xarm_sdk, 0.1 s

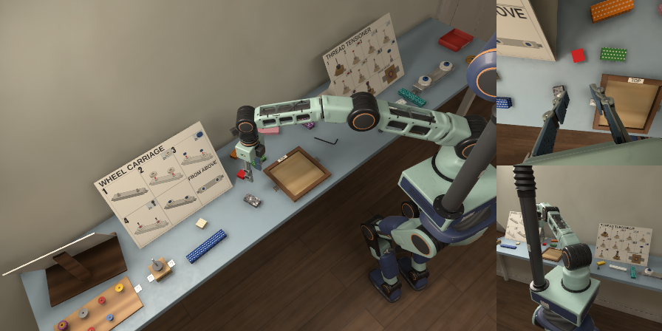R 389 595 100, 0 0 -100, 53 -85 0, 50. Base. Camera -385 873 1217, 58 -19 -79, -44 -89 -10
arm.set_servo_cartesian([389.2, 595.1, 100.3, -179.9, -0.2, 31.9])
arm.set_gripper_position(308)
base.move(0.0, 0.0, 0.0)

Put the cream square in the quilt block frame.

arm.set_servo_cartesian([389.1, 595.6, 99.8, -180.0, -0.2, 31.9])
arm.set_gripper_position(311)
base.move(-4.9, 27.0, 0.0)
